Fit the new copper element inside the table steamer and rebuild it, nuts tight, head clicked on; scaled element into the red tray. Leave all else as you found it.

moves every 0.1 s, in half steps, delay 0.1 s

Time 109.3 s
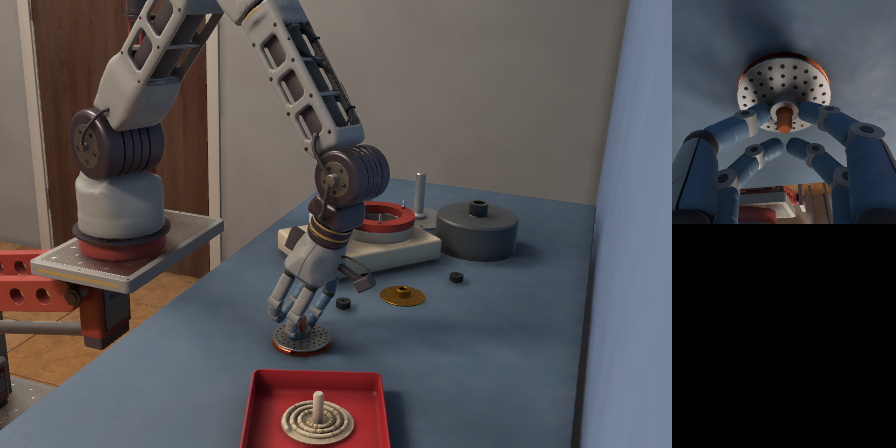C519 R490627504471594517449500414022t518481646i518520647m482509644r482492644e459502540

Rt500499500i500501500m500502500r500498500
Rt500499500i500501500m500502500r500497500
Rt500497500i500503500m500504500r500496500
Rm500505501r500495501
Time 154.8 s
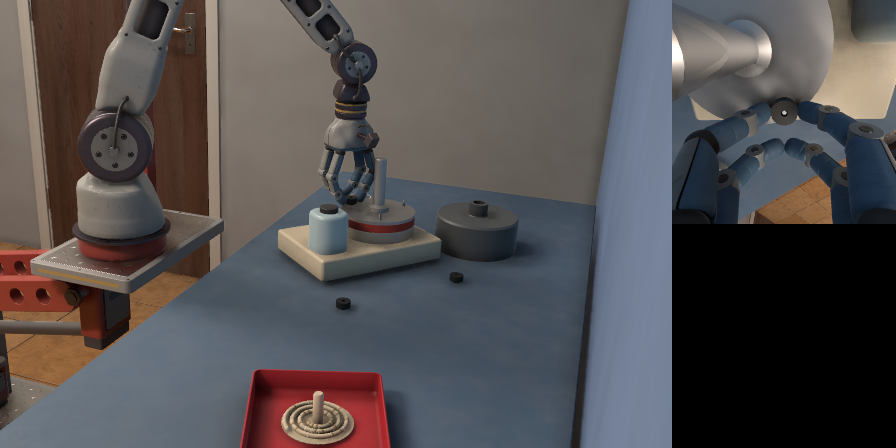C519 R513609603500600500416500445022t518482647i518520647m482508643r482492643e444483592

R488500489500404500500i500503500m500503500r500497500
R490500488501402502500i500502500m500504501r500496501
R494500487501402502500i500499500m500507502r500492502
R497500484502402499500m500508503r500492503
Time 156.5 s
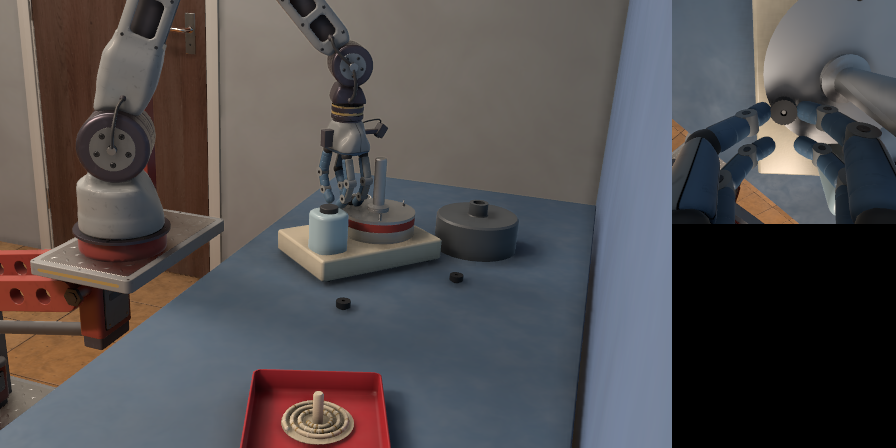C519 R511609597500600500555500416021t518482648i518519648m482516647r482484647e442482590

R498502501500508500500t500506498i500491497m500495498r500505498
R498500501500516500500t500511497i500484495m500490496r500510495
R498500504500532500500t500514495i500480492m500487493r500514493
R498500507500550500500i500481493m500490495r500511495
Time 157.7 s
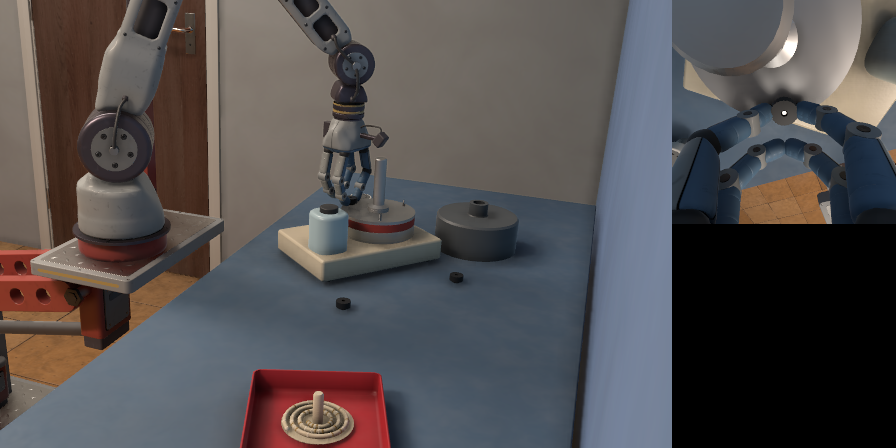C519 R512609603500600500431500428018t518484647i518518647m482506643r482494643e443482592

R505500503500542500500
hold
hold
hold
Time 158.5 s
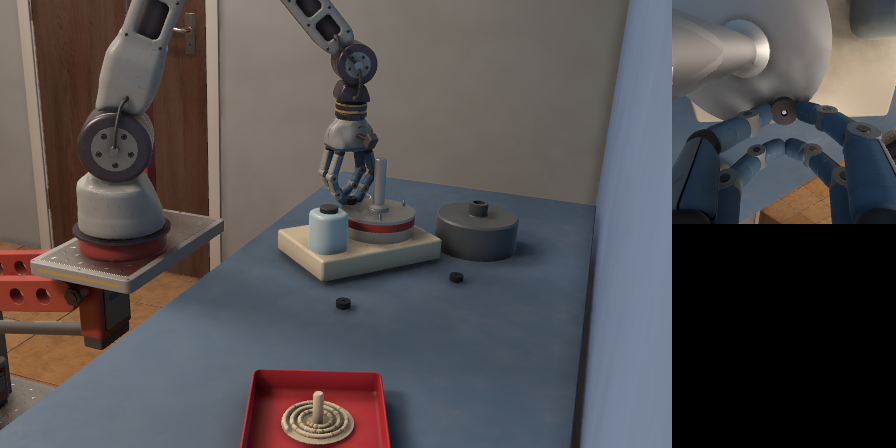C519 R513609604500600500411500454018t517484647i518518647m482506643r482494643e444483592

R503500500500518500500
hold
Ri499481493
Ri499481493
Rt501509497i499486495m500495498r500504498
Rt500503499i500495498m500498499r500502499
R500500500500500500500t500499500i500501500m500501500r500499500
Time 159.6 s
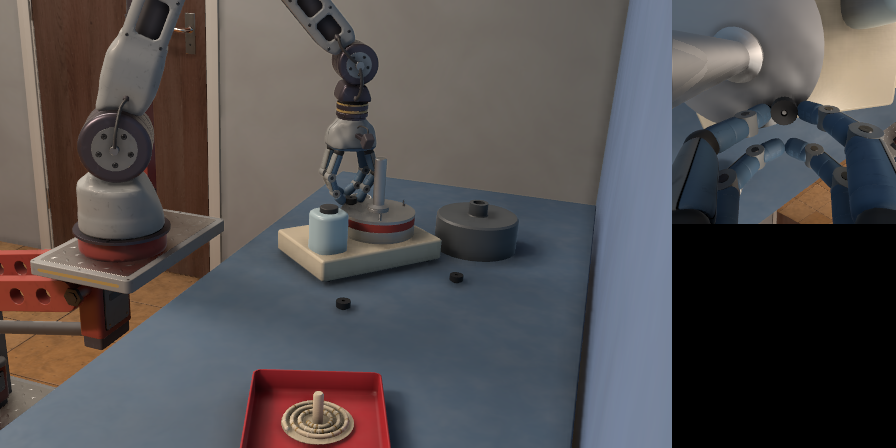C519 R513609604500600500407500463022t517482647i518520647m482508643r482493643e444483592

R500484500t501493499i500506499m500510501r500490501
R499470498500498500500t501495500i500505500m500512503r500488503
R497450487500482500500t501498500i500502500m500511503r500489503
R493440472500460500500r500492502
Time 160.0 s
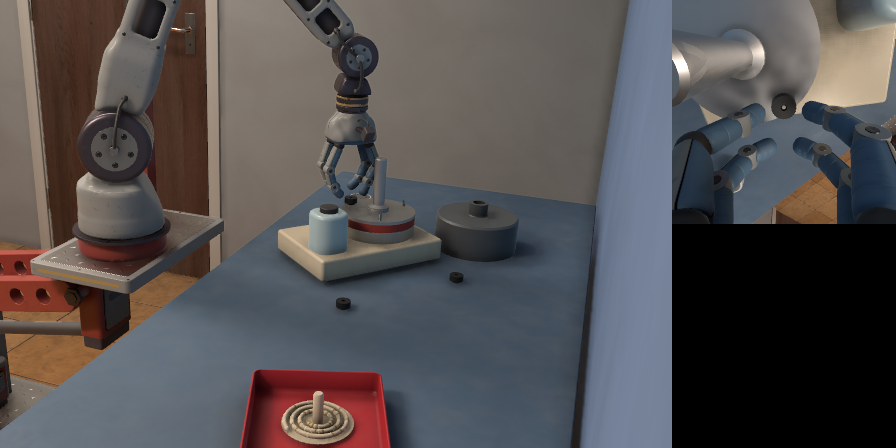C519 R513605604500600500408500462033t518476647i518525647m482518645r482483645e442482592

R490452456500440500500i500499500m500504501
R487474446500426500500
R487490440500418500500
R489494439500418500500
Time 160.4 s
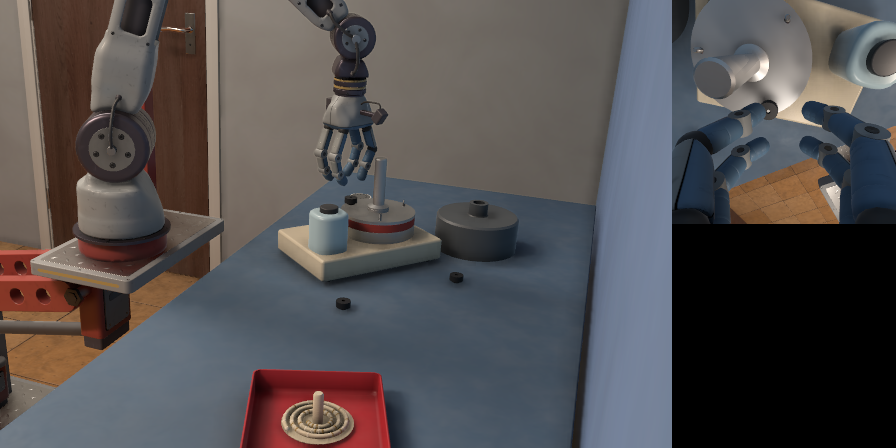C519 R511597594500600500433500426032t518476647i518524647m482523646r482477646e434480589

R492498440500418500500
R493498438500418500500
R496496439500416500500
R496496439500416500500
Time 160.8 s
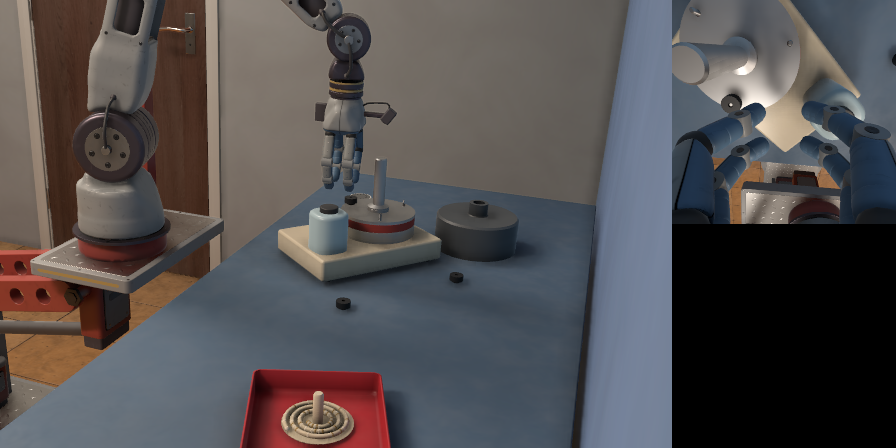C519 R509596582500600501484501401032t518476647i518524647m482523647r482477646e432479586

R498498437500416500500
R500498438499418498500
R503498438499418498500
R503496441500418500500
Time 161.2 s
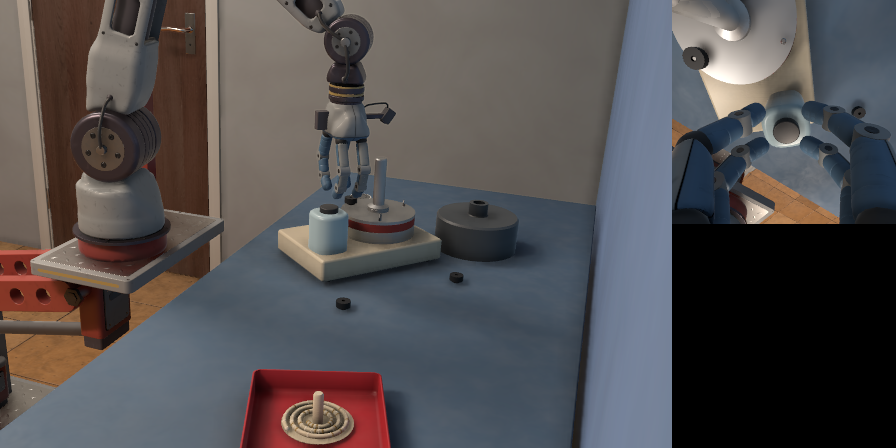C519 R509595569500600500541500409032t518476647i518524647m482523647r482477646e432479583

R504498442500416500500
R506498444500416500500
R507496442500418500500
R508496444500418500500
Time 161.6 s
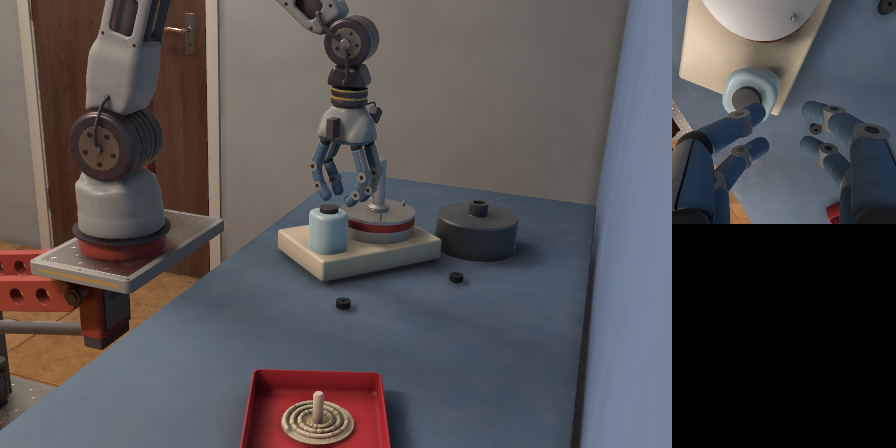C519 R510595557500600501585500447032t518476647i518524647m482523647r482477646e434480579

R510498446499418498500
R509500448499416498500
R511500450500416500500
R510500453500418500500
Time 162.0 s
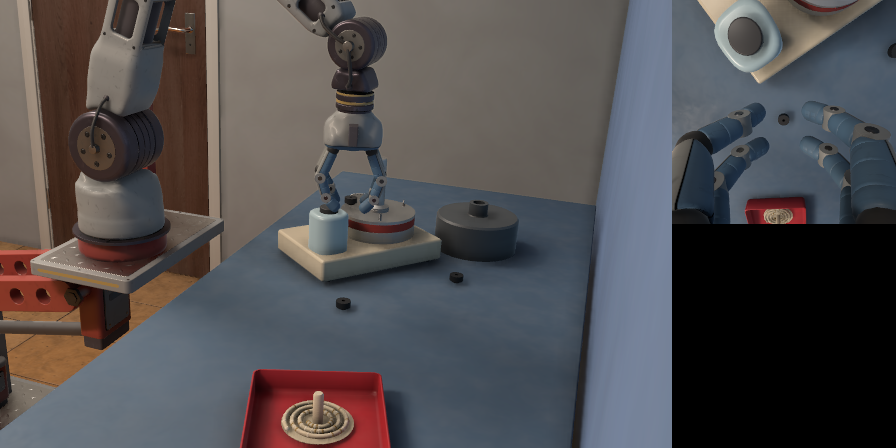C519 R512594546500600500600500502032t518476647i518524647m482523647r482477646e437481576

R509508454500418500500
R507512455499418498500
R509524457500418500500
R505536459500418500500
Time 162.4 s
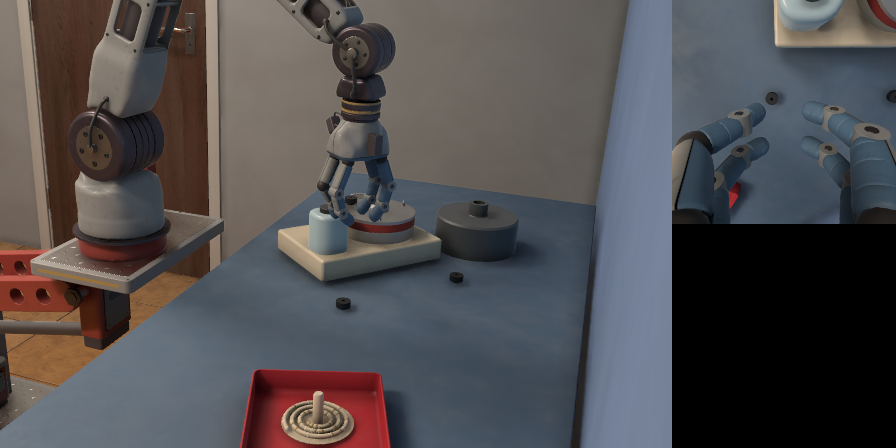C519 R513596536500600500583500556032t518476647i518524647m482523647r482477646e441483571

R505566465500428500500
R503588472499440498500
R500602484499464498500
R498596494
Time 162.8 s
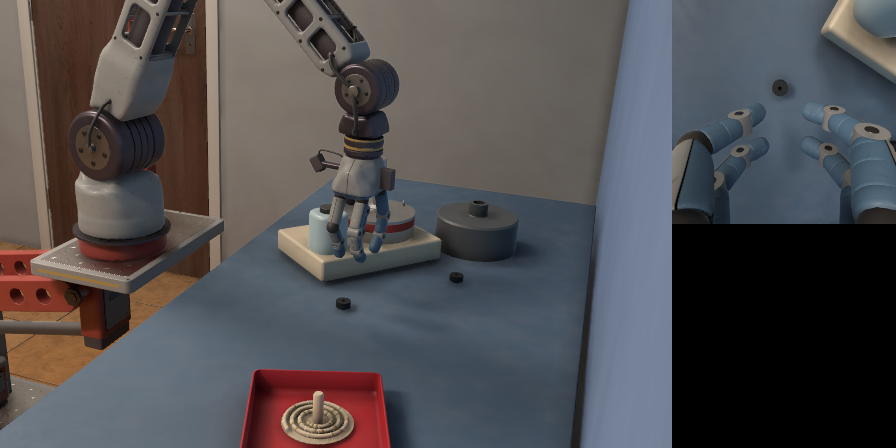C519 R514610530500600500548500588032t518476647i518524647m482523647r482477646e449487565

R500574500500498500500
R500546500
R500522500
hold
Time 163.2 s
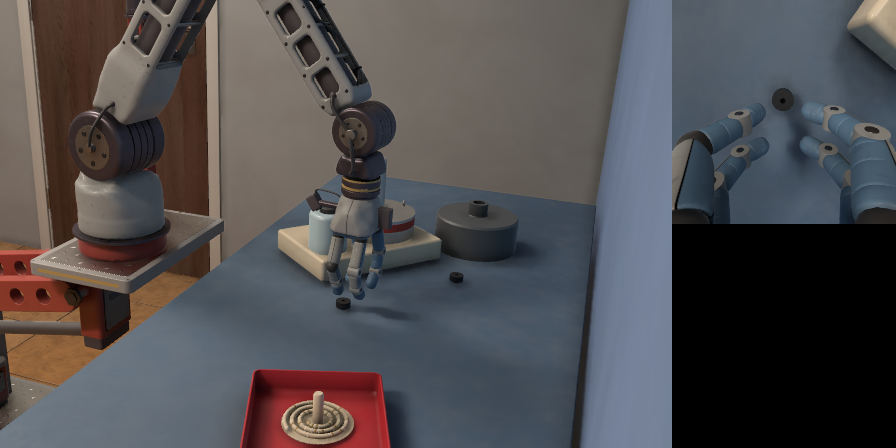C519 R514624529500600500545500589032t518476647i518524647m482523647r482477646e457492560

hold
hold
R499506498500506500500
R497514497500512500500
R496524498500516500500
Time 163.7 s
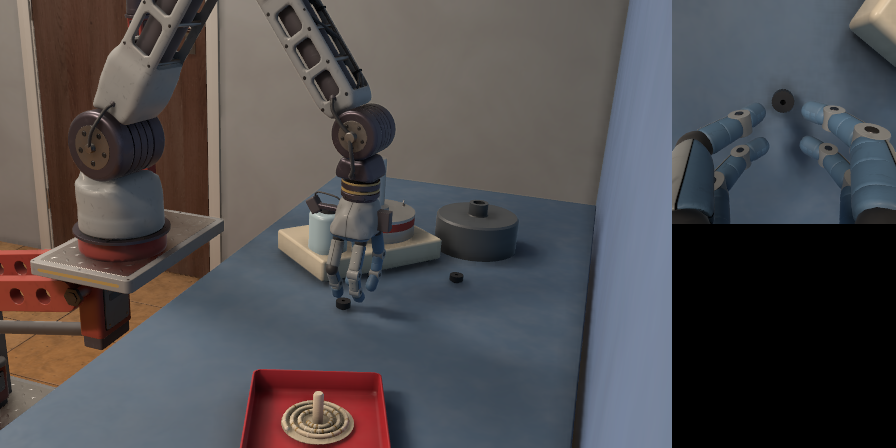C519 R514624529500600500546500589032t518476647i518524647m482523647r482477646e458492560

R497528500500514500500
R499526498
R499520498
hold
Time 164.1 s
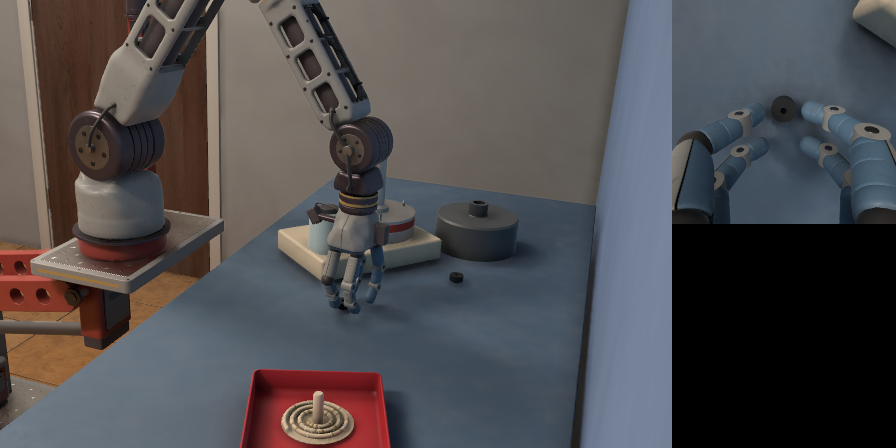C519 R513630529500600501554500584032t518476647i518524647m482523647r482477646e460495558

hold
hold
Rt500504500i500496500m500497500r500502501
Rt500507500i500493500m500493500r500506501
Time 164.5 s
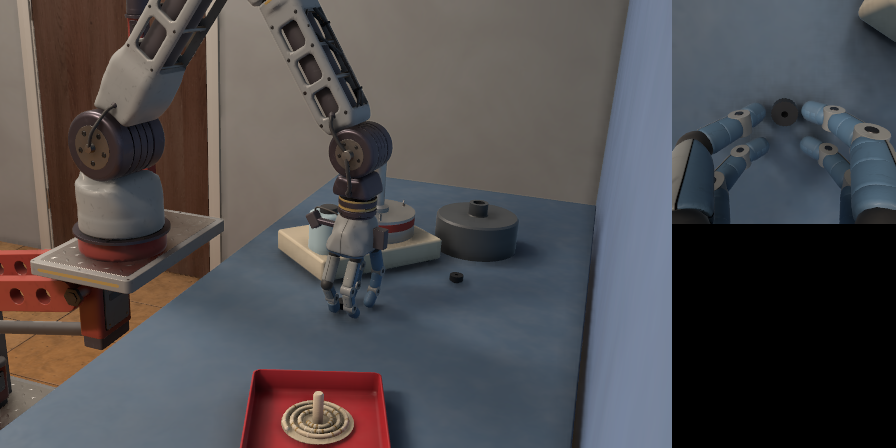C519 R513631529500600501554500584031t518477647i518524647m482523647r482477646e461495558

Rt500505500i500495500m500495500r500509500
Rt500505500i500494500m500495500r500506500
Rt500501500i500499500m500495500r500505500
Rt500504499i500494498m500496499r500504499
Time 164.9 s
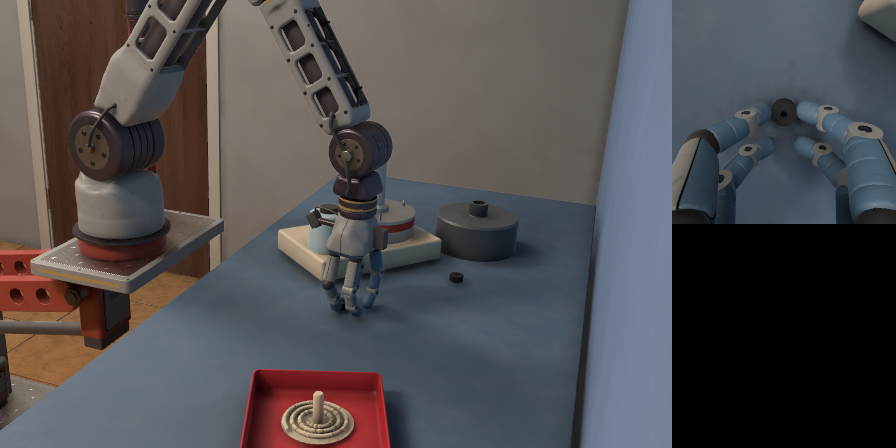C519 R513631529500600500554500584021t518482647i518519647m482517647r482485647e461495558

Rt500508497i500488495m500491496r500509496
Rt500512495i500482493m500487494r500514493
R500496500t500512495
R500488500t500513495i500482494m500492497r500508497
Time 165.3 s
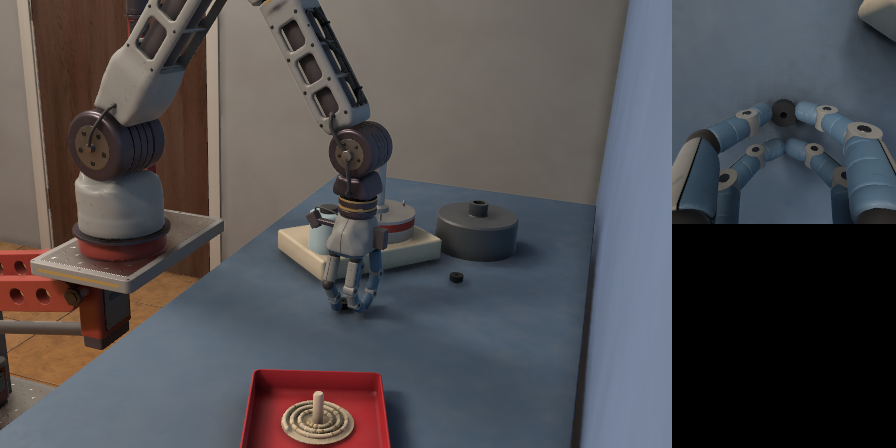C519 R513631529500600500554500584018t518483647i518517646m482507643r482494643e461495558

R504472505t500511496i500485495m500496499r500504499
R507458515t500507498i500490497m500501501r500499501
R514450535498498501500t500506498i500491497m500502501r500498501
R522450562498496501500
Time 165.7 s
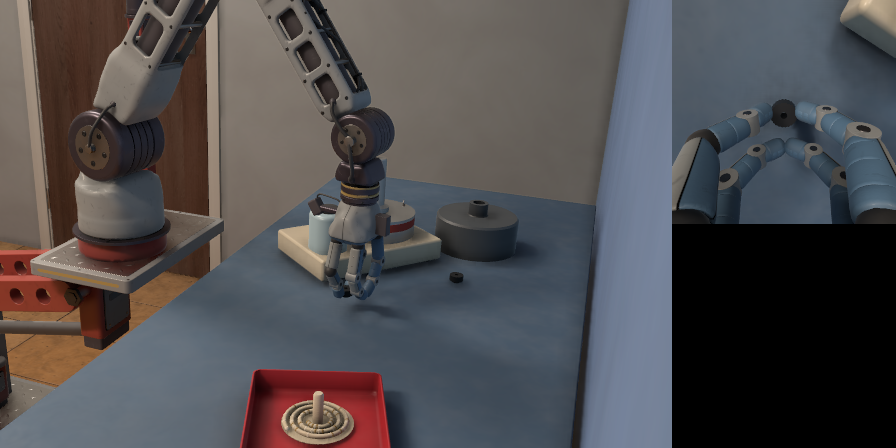C519 R514624531500600500554500584018t518483647i518517647m482508644r482494644e458493560

R529452580500494500500
R533454587500494500500
R533456587500494500500m500499500r500501500
R534456589500494500500m500501500r500499500
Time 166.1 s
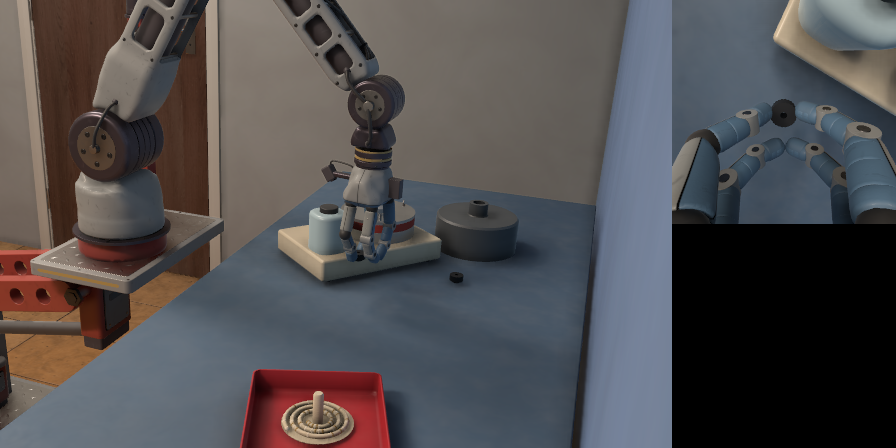C519 R520615547500600499551501586019t518483647i518518647m482509644r482493644e455489569

R534454586502494499500
R533454587503494500500
R530462584503494500500m500499500r500501500
R531472578m500499500
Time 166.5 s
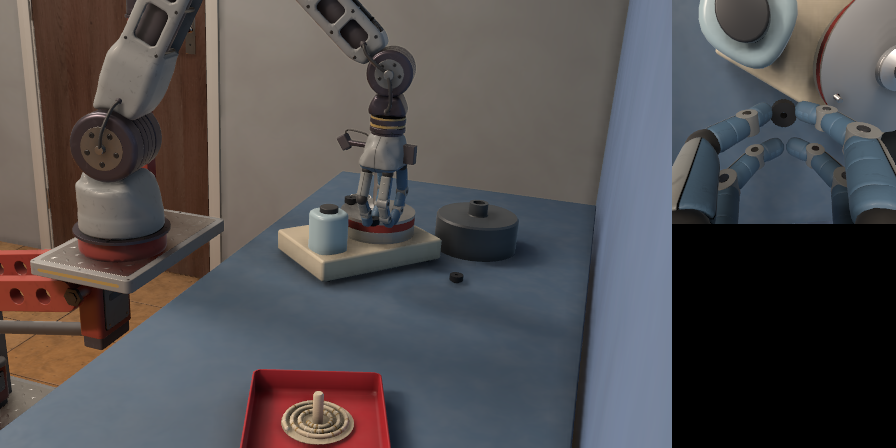C519 R527605565500600500547500588019t518483647i518518647m482509644r482492644e453487578

R523488559500496500500
R512508534
R505518512i500491497
hold
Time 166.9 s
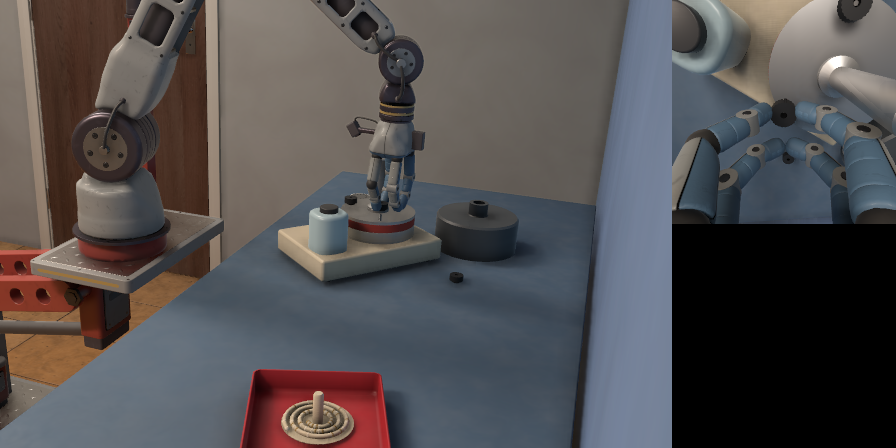C519 R531604575500600499545501589019t518483647i518518647m482509644r482493644e454487582

hold
hold
R498504501
R496506501
R497510500
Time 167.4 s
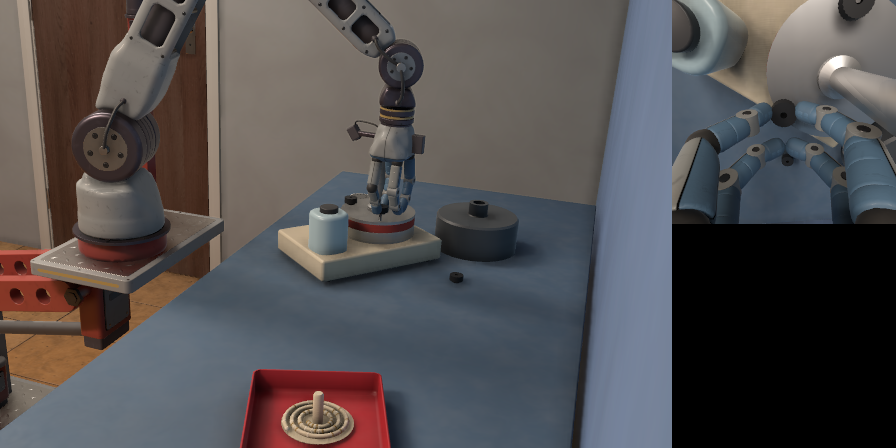C519 R531605575500600500545500589019t518483647i518518647m482509644r482493644e455487582

R500510500
hold
hold
hold
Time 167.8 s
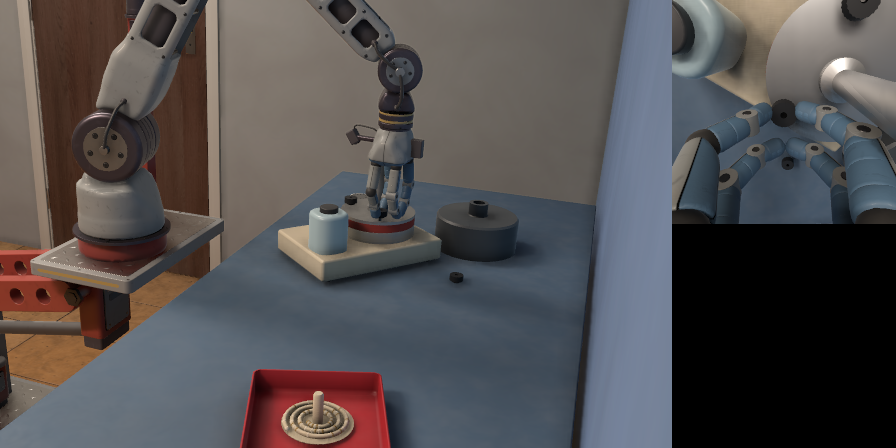C519 R531607575500600500545500589019t518483647i518518647m482509644r482493644e456488582

R500506500
R499510498500504500500
R497508497500520500500
R496502495500538500500
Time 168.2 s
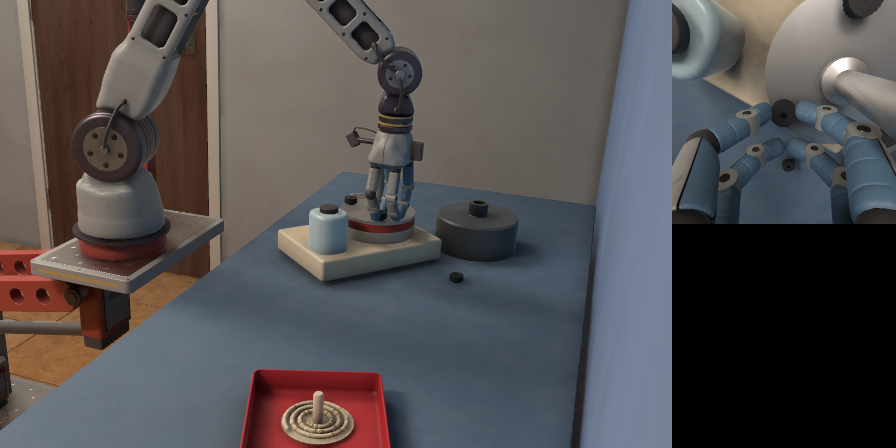C519 R531608575500600500547500588019t518483647i518518647m482509644r482493644e456488582

R495502494500560500500t500508497i500489496m500498499r500501499
R492502494500576500500r500502499
R492502494500572500500t501509497i500487496m500496499r500503499
R493502495500558500500t501511496i500485495m500495498r500505498
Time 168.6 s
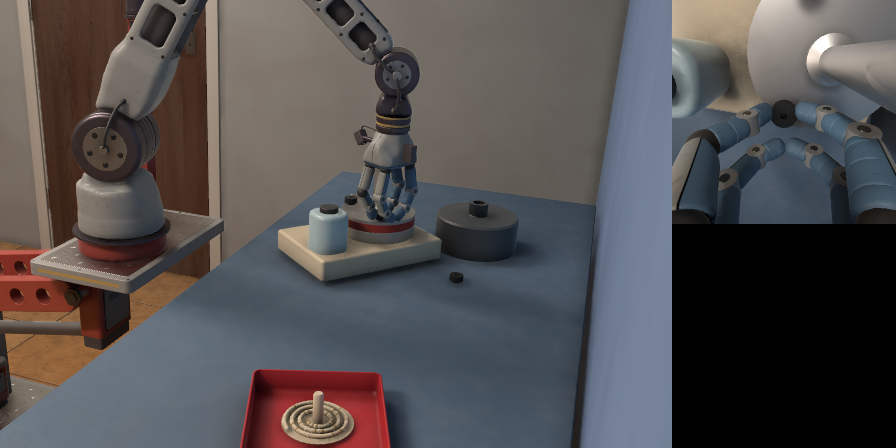C519 R529608574500600500580500560018t518483647i518518647m482508644r482494643e456488582

R495502497500534500500i500484494m500494497r500506497
Rt500513495i500482493m500493496r500507496
Rt500510496i500484494m500495498r500505498
Rt500511496i500483494m500494498r500506498
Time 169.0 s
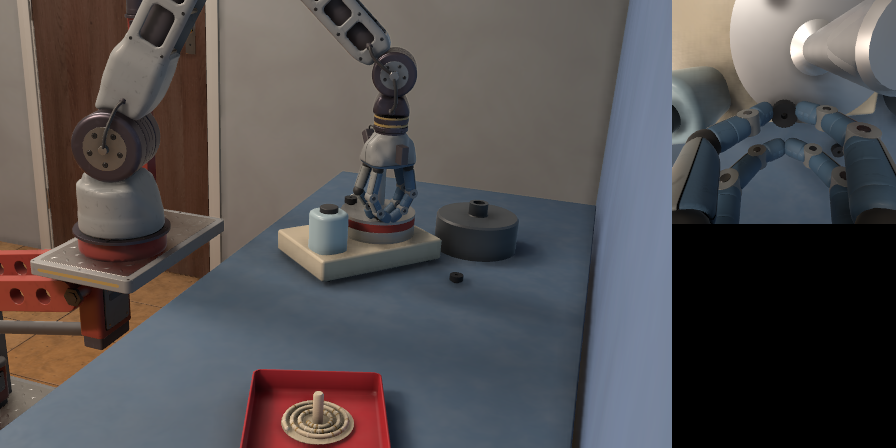C519 R529608574500600501590500543018t519484646i518518647m482507643r482494643e455487581

Rt500509497i500486495m500495498r500505498
Rt500503499i500495499m500498499r500502499
Rt500499500i500501500m500500499r500500499
Rm500501500r500499500
Rt500499500
Rt500499500i500500499m500501500r500499500
Rt500497500i500502500m500503500r500497500
Rt500497500i500503500r500497500
Rt500498500
Ri500501500m500505501r500495501
R503498500i500499500m500507502r500492502
R508498504i500498500m500507503r500492503
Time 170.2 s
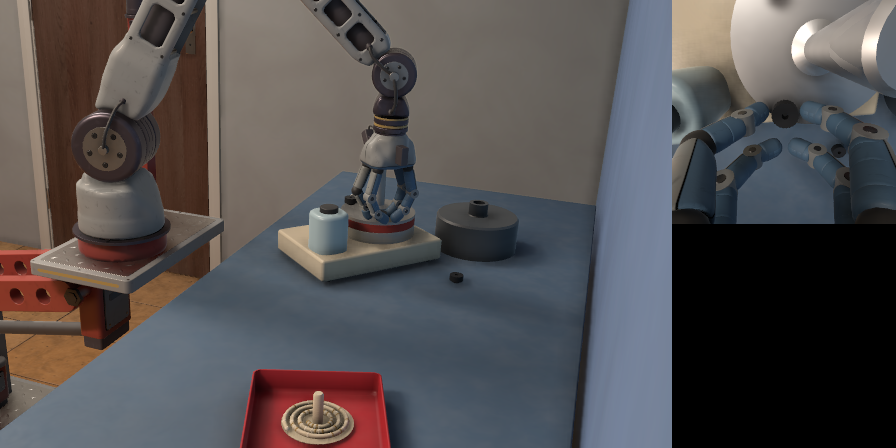C519 R529609573500600500590500543027t519479647i518522647m482512644r482490644e455487581

R512498508m500506502r500494502
R512500524r500496501
R504500536
R473500517t500504499
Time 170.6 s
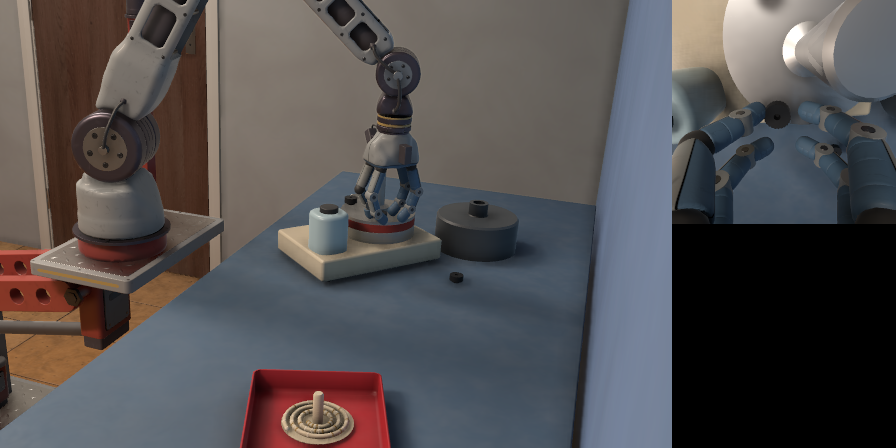C519 R530608575500600500590500543029t519476647i518521647m482519646r482481646e456488582

R447500486t500505499
R471500467t500501500
R511500466
R521502459
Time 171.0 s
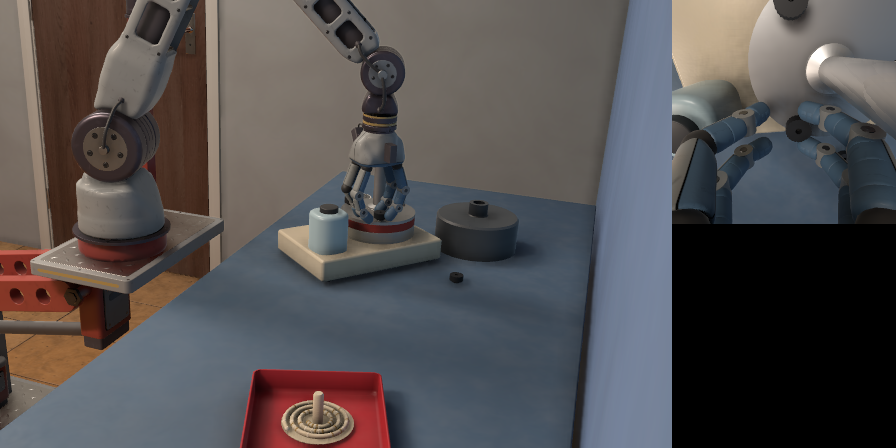C519 R524608575500600500590500543024t519480647i518521647m482520646r482480646e452486582

R513500453
R530502480i500491498
R553502514i500489498
R529502533i500495499
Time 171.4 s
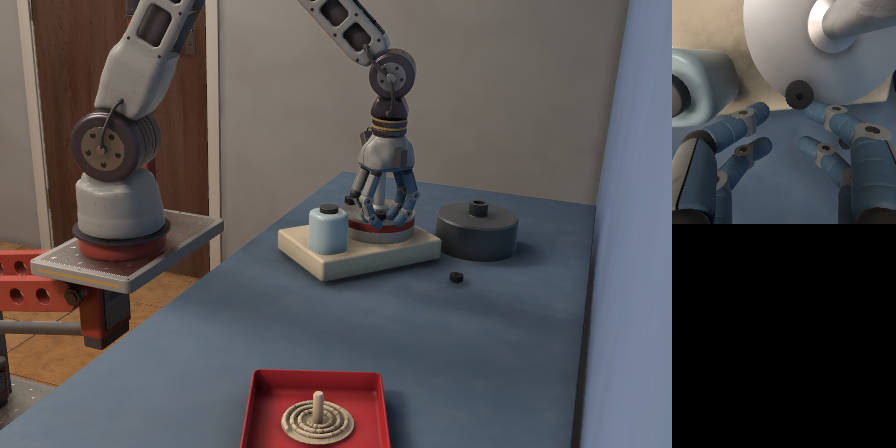C519 R529608568500600501590500543028t519480647i518524647m482520646r482480646e455488579

R488500533i500499500
R477498542i500501500
R487500547
R470500520t500506498
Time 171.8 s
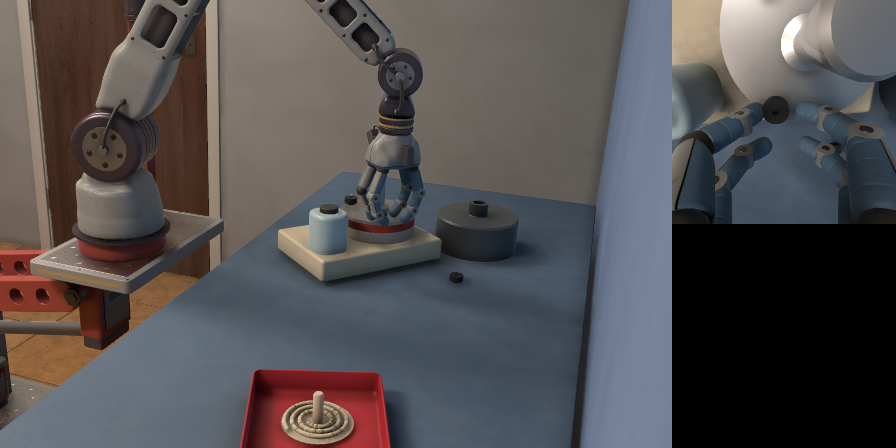C519 R531608575500600500590500543028t518475648i518519646m482520646r482480646e456488582

R447500486t500506498i500501500
R471500467t500501499
R512500467t500499500
R521502459
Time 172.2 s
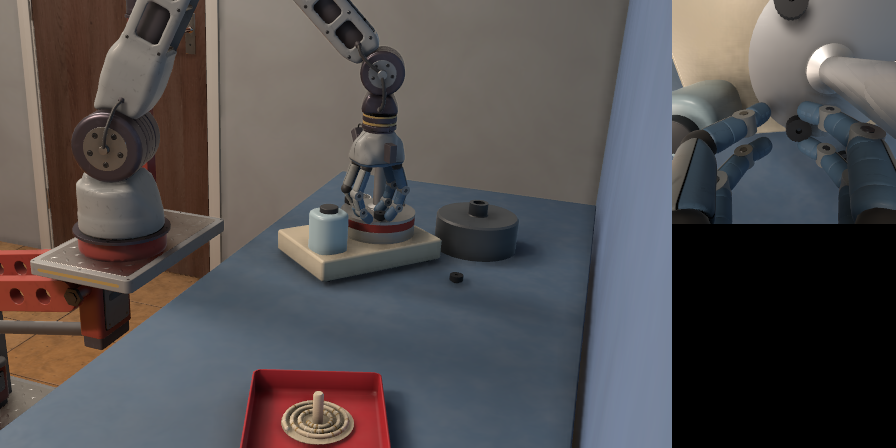C519 R524608575500600500590500543023t518481646i518520646m482521646r482480646e451486582

R513502453
R530502480i500492498
R553502514i500489498
R529502533i500495499
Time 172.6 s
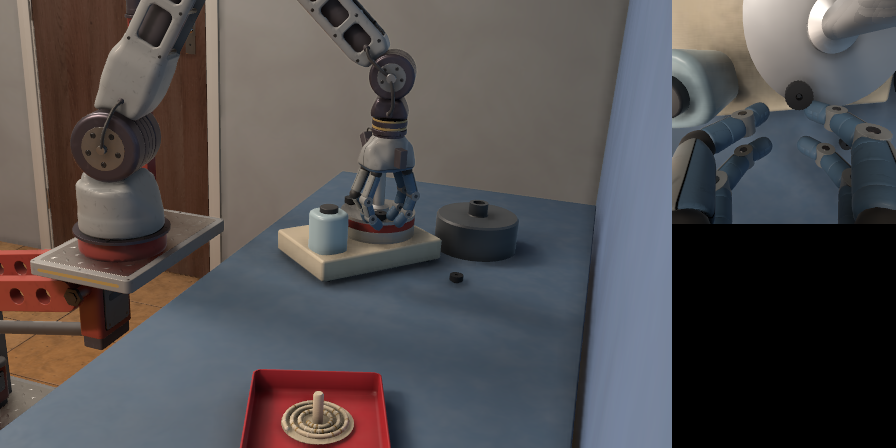C519 R529608568500600501590500543028t518480646i518524647m482520646r482480646e455488579

R488500533i500499500
R477500542i500501500
R487500547t501505499
R470500520t501506499
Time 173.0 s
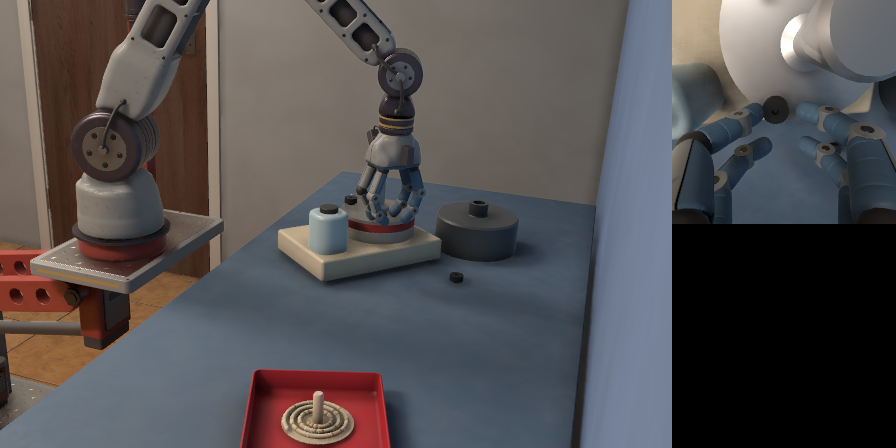C519 R531609575500600500590500543028t518475647i518519646m482520646r482480646e456488582

R447500486t500506499
R471500467t500501500
R512500470t500499500
R530502483
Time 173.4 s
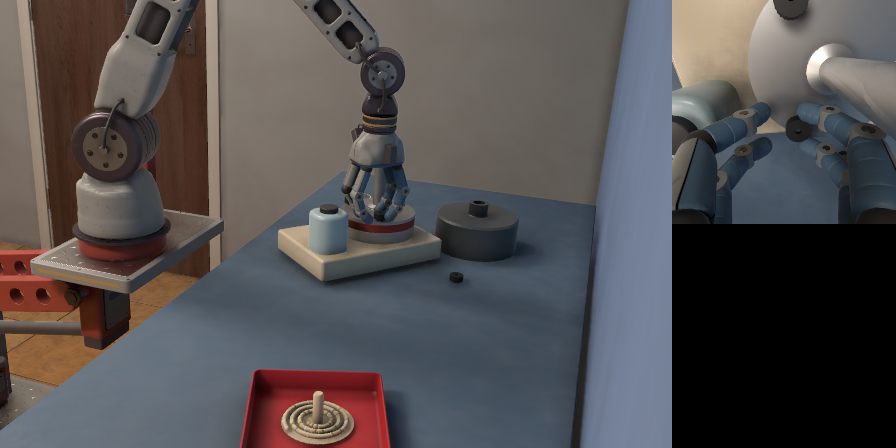C519 R524609575500600500590500543023t519481646i518520646m482521646r482480646e452486582

R524502491i500497500
Ri500496500
Ri500497500
R501500502i500499500
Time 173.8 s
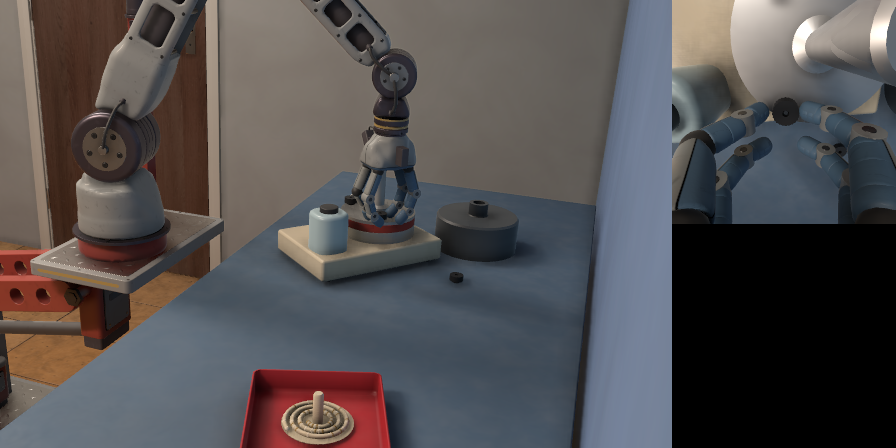C519 R529609573500600501590500543025t519480646i518521647m482520646r482480646e455488581

hold
hold
hold
R507500505
R512500511
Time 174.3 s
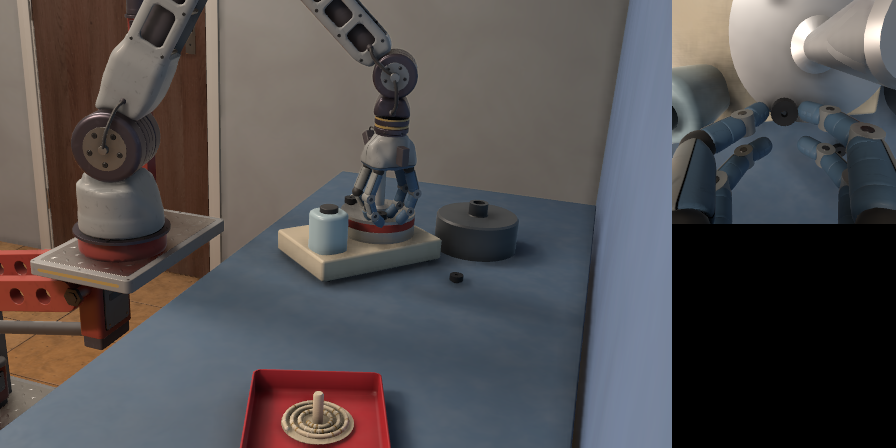C519 R529609573500600500590500543025t519480646i518520647m482520646r482480646e455488581

R513500528
R502498537
R473500517t500505499
R449500485
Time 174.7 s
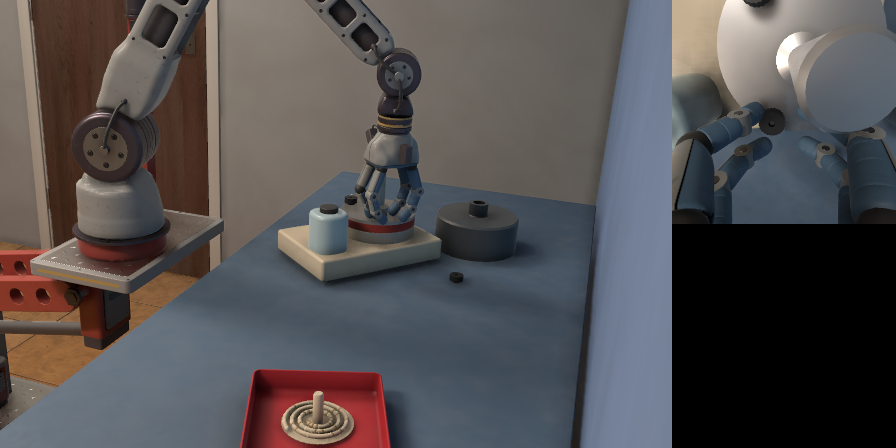C519 R530609578500600500590500543028t519477647i518520647m482520646r482480646e456488583

R471500467t500501500
R511500466
R521502459t500499500
R513500453
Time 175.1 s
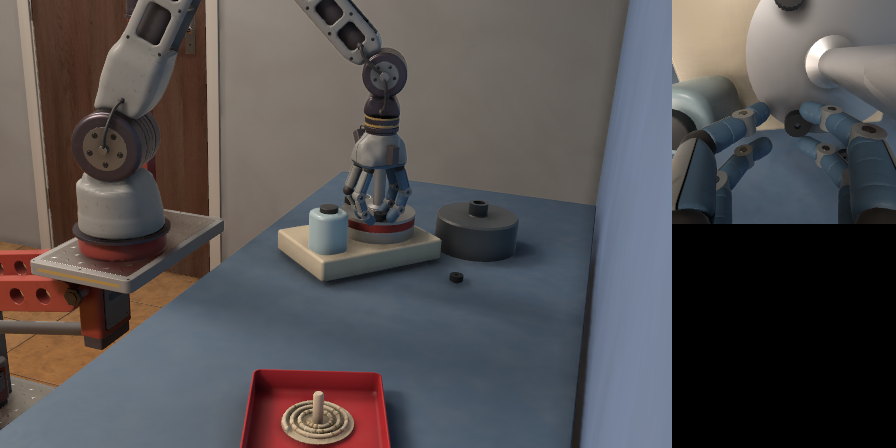C519 R526609574500600501590500543028t519480646i518524647m482520646r482480646e453486582

R530502480i500492498
R553502514i500490497
R529502533i500495499
R486500530i500500501
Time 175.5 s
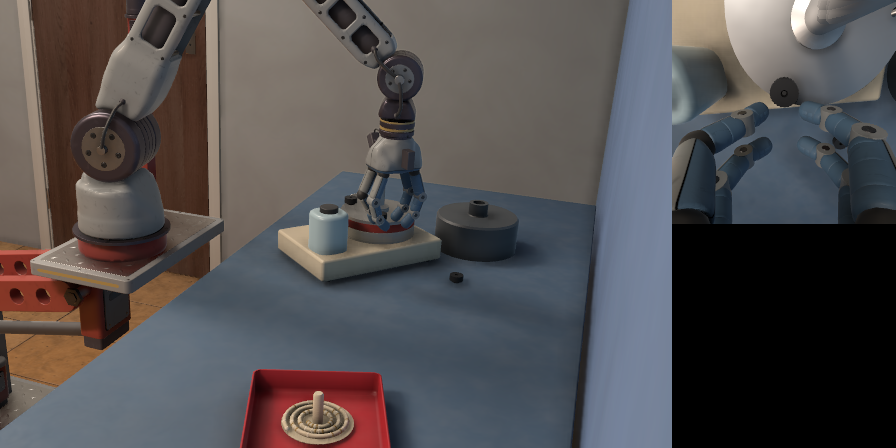C519 R533609570500600501590500543025t519479646i518520646m482520646r482480646e458489580

R470500517t500503500i500501501
R478502505500498500500t501505499
R493500498500482500500i500501500
R503500500500462500500
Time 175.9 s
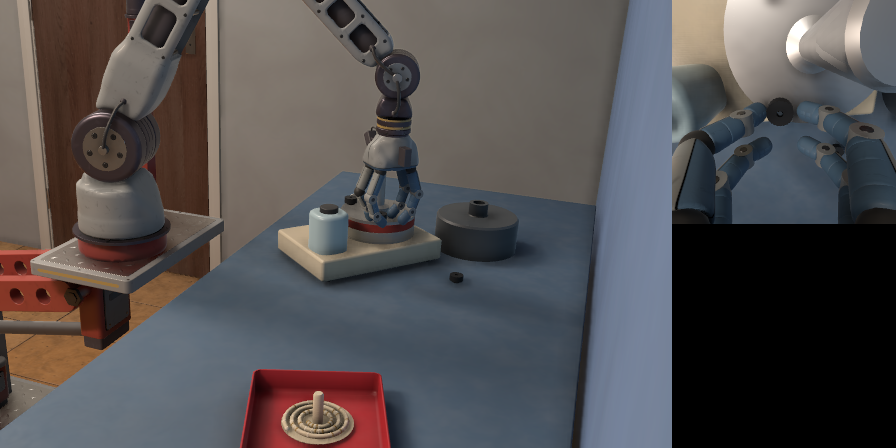C519 R529609573500600500590500544025t518479647i518520647m482520646r482480646e456488581

R507500505500440500500t500499500
R509500508500426500500
R509500508500428500500
R506500508500442500500
